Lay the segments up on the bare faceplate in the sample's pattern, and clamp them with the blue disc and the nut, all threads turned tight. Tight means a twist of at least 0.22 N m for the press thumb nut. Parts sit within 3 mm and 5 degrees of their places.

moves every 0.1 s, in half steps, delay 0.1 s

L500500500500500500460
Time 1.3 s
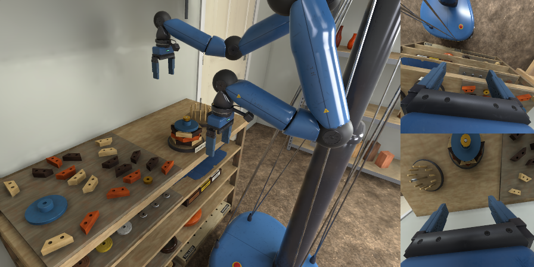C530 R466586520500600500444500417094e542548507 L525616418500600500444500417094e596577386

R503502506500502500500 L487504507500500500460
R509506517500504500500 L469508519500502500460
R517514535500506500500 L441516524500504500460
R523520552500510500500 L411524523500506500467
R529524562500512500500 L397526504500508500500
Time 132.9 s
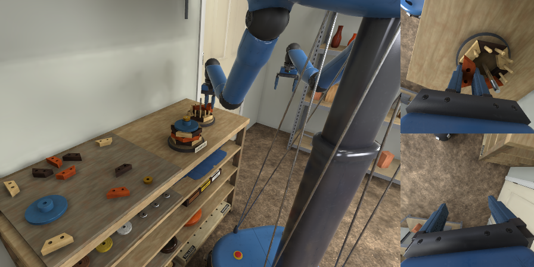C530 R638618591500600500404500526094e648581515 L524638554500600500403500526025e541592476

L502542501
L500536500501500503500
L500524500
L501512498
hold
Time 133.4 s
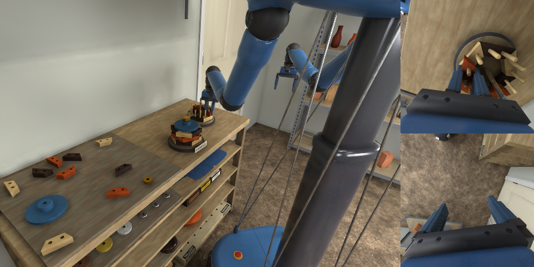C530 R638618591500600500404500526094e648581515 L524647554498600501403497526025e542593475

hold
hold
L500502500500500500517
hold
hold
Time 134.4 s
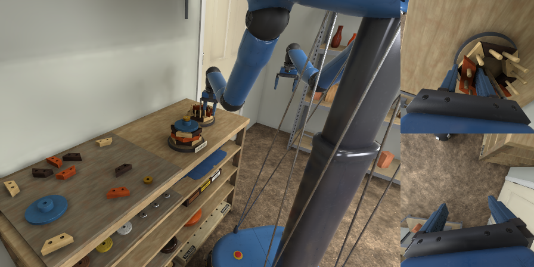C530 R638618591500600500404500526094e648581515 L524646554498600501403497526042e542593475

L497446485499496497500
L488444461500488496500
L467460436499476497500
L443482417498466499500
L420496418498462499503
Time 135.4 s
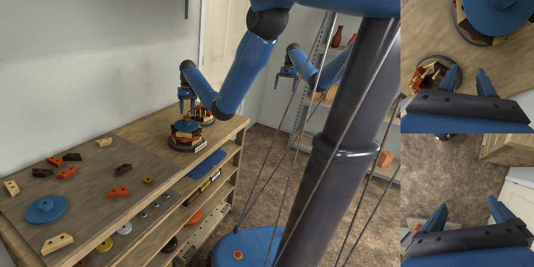C530 R638618591500600500404500526094e648581515 L487635526501600500404501473045e530597461

L395502441500460500500
L403504427500460500500
L417508414499460502500
L431508403499458502500
L445508393499458502500
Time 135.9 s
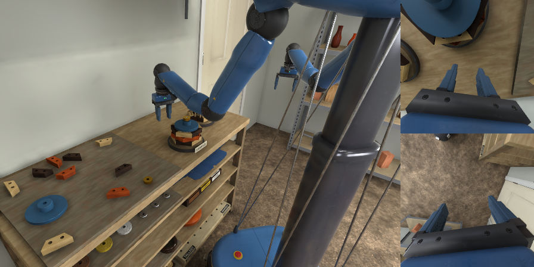C530 R638618591500600500404500526094e648581515 L462637504501600500422501438045e521597455

L457508389499460502500
L465508386500460500500
L472510383500462500500
L478510380497462501500
L483510380497462501500
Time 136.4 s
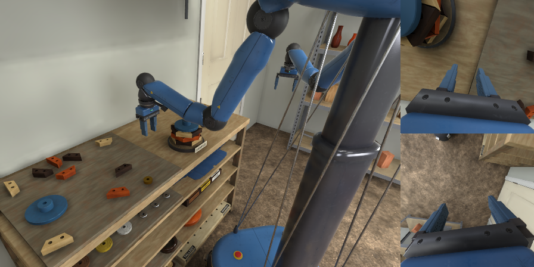C530 R638618591500600500404500526094e648581515 L452640469500600500454500411045e523600442

L483510383500464500500
L483510383500464500500
L483510380497464501500
L483510380497464501500
L483510380500462500500
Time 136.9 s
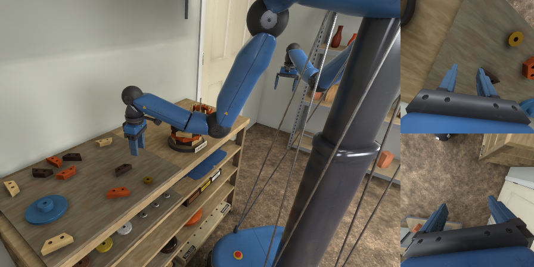C530 R638618591500600500404500526094e648581515 L447642439500600500485500401045e525602432

L482510382500462500500
L482510382497464501500
L483510380497464501500
L485510393498466499500
L487508412498474499500
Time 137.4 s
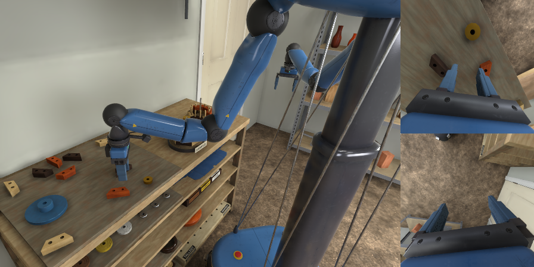C530 R638618591500600500404500526094e648581515 L442646404501600501522500403045e519600423

L491506442499482502500
L495502476
L499500497
hold
hold
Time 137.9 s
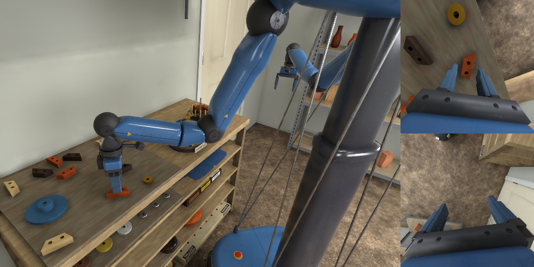C530 R638618591500600500404500526094e648581515 L441646399500600500528500404045e517599420

hold
hold
hold
L498512499
L498524499
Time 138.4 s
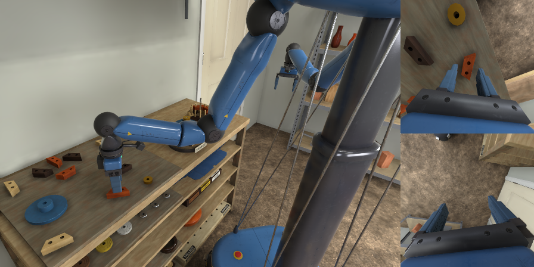C530 R638618591500600500404500526094e648581515 L441648399500600500528500404045e517599420

L499528497498500499500
L499530497
L500526500
L500520500
L500512500
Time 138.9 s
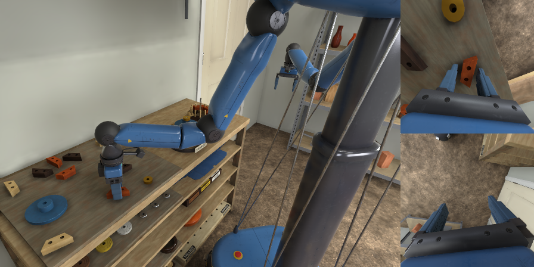C530 R638618591500600500404500526094e648581515 L441655399500600499527499404045e518599420

hold
hold
L501498498501500498460
L501498498501500498460
L500500500500500500460
L500500500500500500460
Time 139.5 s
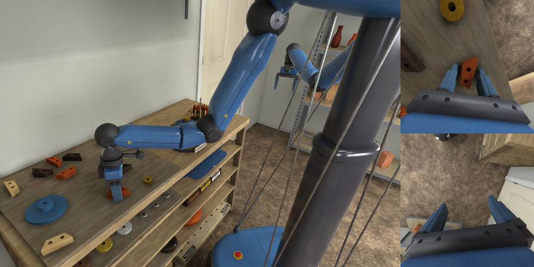C530 R638618591500600500404500526094e648581515 L441655398501600500527500404036e517599420

L500500500500500500472
hold
hold
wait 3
L500474500
L502448505
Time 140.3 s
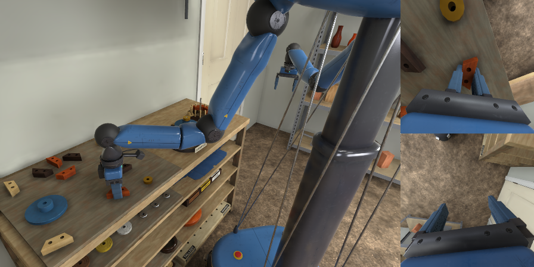C530 R638618591500600500404500526094e648581515 L441653399501600500527500404025e517599420

L502438533
L507442566
L509462594
L511482614
L510490621
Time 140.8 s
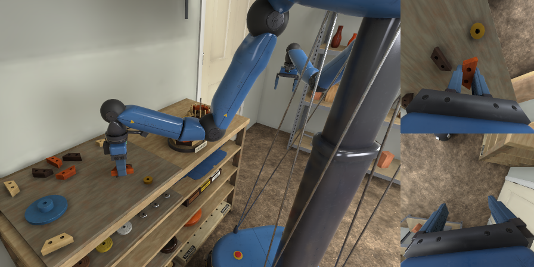C530 R638618591500600500404500526094e648581515 L443641422501600499527499404025e520600427

L510492621502502501500
L510492621
L512490621
L512490621
L510490621
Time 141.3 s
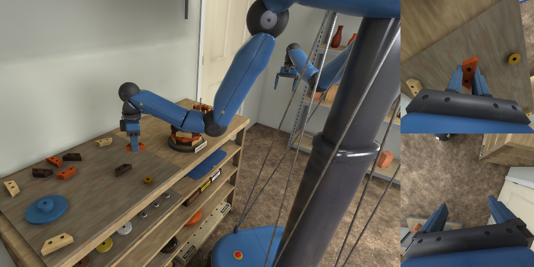C530 R638618591500600500404500526094e648581515 L446638452500600499527499404025e522600436

L509492622
L509492622
L513490620
L516490619
L522490620
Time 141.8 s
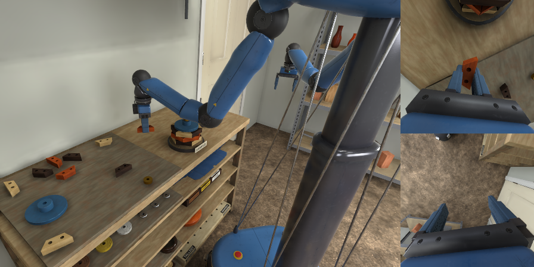C530 R638618591500600500404500526094e648581515 L450636486500600499527499404025e518597449

L530490618
L543490611
L555490607
L569492598
L582492587
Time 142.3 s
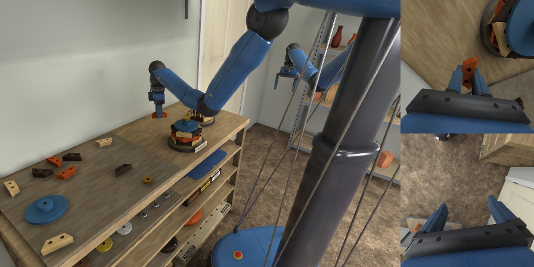C530 R638618591500600500404500526094e648581515 L464634517500600499527499404025e519593462

L595492572
L605494559501502498500
L608498552
L609498550
L611498551
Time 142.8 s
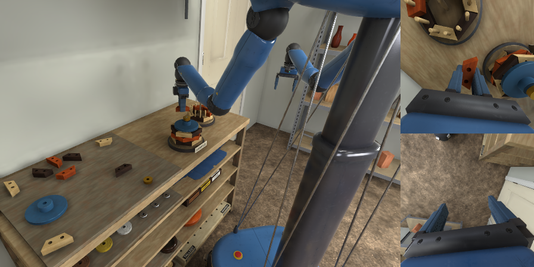C530 R638618591500600500404500526094e648581515 L496633536500600500526500403025e530595467

L608500549
L589502541
L567506531
L537504516
hold
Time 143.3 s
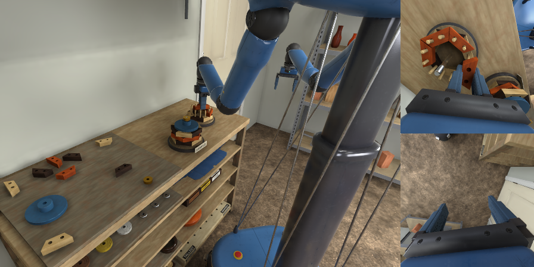C530 R638618591500600500404500526094e648581515 L515634544500600500526500403025e538595470

hold
L498500499
hold
hold
hold
L500506500
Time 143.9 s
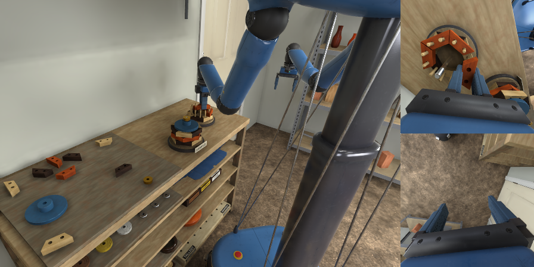C530 R638618591500600500404500526094e648581515 L515634544501600500526500403025e538595470

L499514502
L500516500
L500514500
L500514500
L501518498
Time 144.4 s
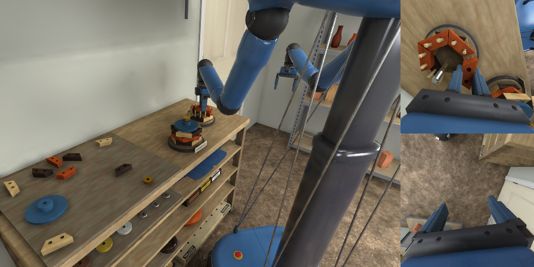C530 R638618591500600500404500526094e648581515 L514637544501600500526500403025e538595470

L501534498504500500500
L500544500506500501500
L498536499
L499524497
L501512498
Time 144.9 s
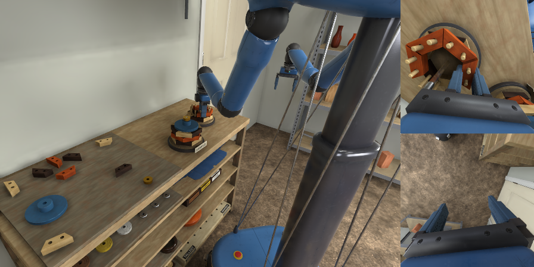C530 R638618591500600500404500526094e648581515 L514646544500600502526502403025e539597467

hold
hold
L500502500500500500517
hold
hold
hold
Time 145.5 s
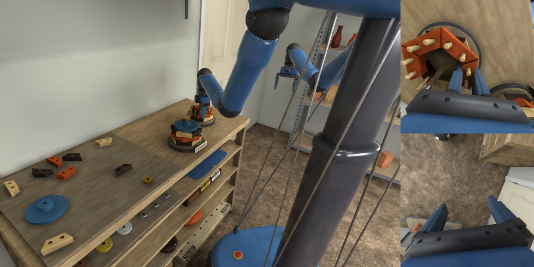C530 R638618591500600500404500526094e648581515 L514647544500600503526502403042e539597467

hold
hold
L501494498
L501474498
L497452496498500499500
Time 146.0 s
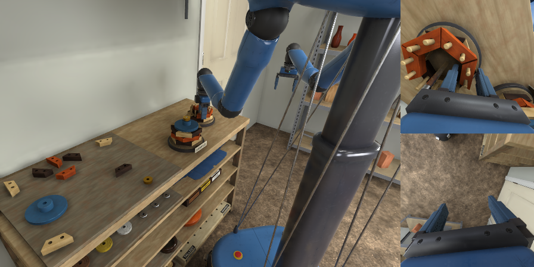C530 R638618591500600500404500526094e648581515 L515643544500600502526502403042e539597467

L483438490498496499500
L463434479500492500500
L434444463503488502500
L410456452505486503503
L400468446505484503500
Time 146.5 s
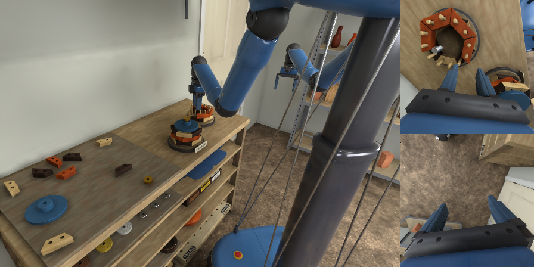C530 R638618591500600500404500526094e648581515 L498628535499600505535505407042e534597465

L399476443504482505500
L401486440503482504500
L404492434501482503500
L408496427500482504500
L414498420502482505500
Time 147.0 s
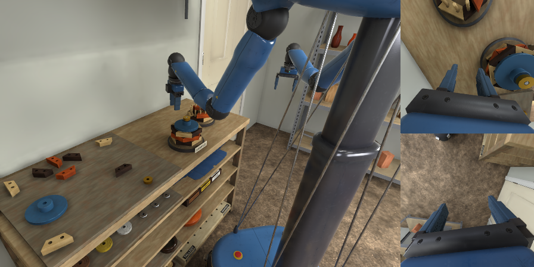C530 R638618591500600500404500526094e648581515 L471625517495600507551509414045e525597459

L421498412500482504500
L426496408499482502500
L431496403499482502500
L433496403499482502500
L436496402497482501500
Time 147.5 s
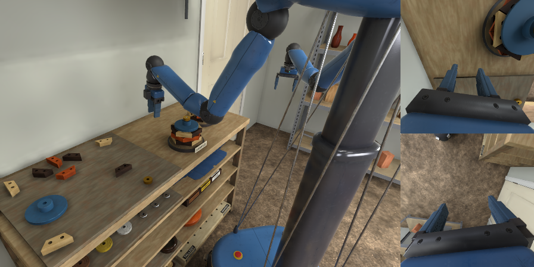C530 R638618591500600500404500526094e648581515 L452625493492600506564510423045e519597450

L440496399496482503500
L440496399498482503500
L440496399499482502500
L441496398497482498500
L442496399497482496500
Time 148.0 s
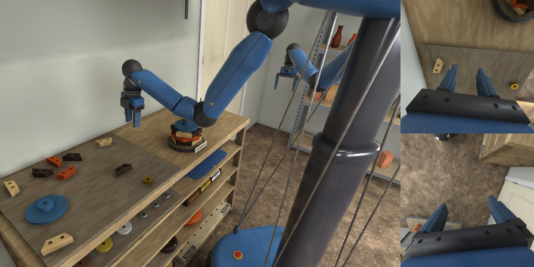C530 R638618591500600500404500526094e648581515 L433624462492600503577508437045e511595442

L443496401498484495500
L446500408497484494500
L461510430496488491500
L477520455497492489500
L489514478
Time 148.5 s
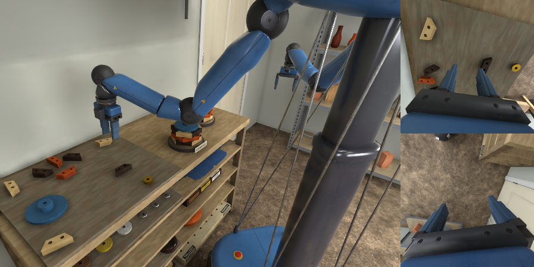C530 R638618591500600500404500526094e648581515 L422626443499600500584501446045e499589435

hold
hold
hold
hold
hold
